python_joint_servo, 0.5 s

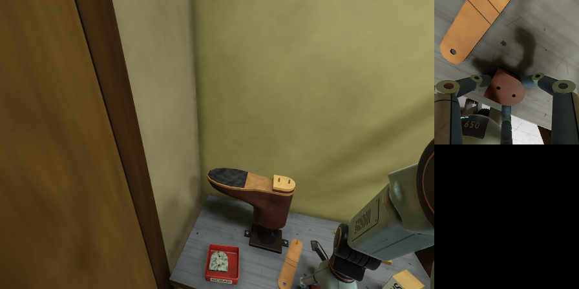R joints 26 13 135 14 23 79, 283 -144 16, 2 1 -100, -46 -89 -2, 55, tips 0 -36 141, 31 17 138, -30 17 138. Torso joints 216. Base. Head -9 29. Camera 65 196 668, 86 -14 -49, -16 -99 0
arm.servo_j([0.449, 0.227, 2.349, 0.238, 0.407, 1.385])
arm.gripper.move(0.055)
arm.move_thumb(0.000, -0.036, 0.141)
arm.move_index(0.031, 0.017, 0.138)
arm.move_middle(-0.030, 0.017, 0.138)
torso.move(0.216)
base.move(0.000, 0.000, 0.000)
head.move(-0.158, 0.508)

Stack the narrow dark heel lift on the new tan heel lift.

arm.servo_j([0.437, 0.084, 2.328, 0.192, 0.531, 1.448])
arm.gripper.move(0.040)
arm.move_thumb(0.000, -0.027, 0.138)
arm.move_index(0.018, 0.010, 0.133)
arm.move_middle(-0.017, 0.011, 0.133)
